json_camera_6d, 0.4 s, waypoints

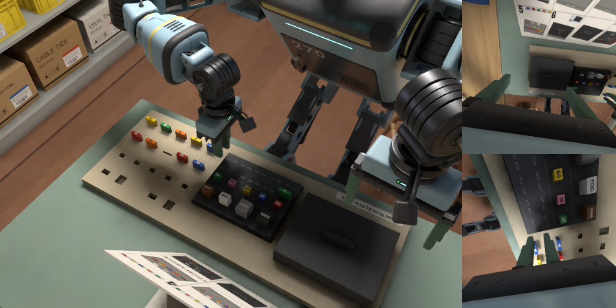R -21 -14 987, 3 65 76, -52 66 -54, 20. L 227 90 613, 3 64 77, -79 -46 41, 110. Camera 819, -3 -64 -76
{"right": {"position": [-0.021, -0.014, 0.987], "rotation": [0.852, 0.378, -0.361, -0.522, 0.657, -0.544], "gripper": 0.020}, "left": {"position": [0.227, 0.090, 0.613], "rotation": [-0.615, 0.615, -0.493, -0.788, -0.457, 0.412], "gripper": 0.110}}

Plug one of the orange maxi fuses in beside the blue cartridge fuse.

{"right": {"position": [-0.122, -0.070, 1.047], "rotation": [0.853, 0.382, -0.356, -0.522, 0.662, -0.539], "gripper": 0.020}, "left": {"position": [0.227, 0.090, 0.613], "rotation": [-0.615, 0.615, -0.493, -0.788, -0.457, 0.413], "gripper": 0.110}}
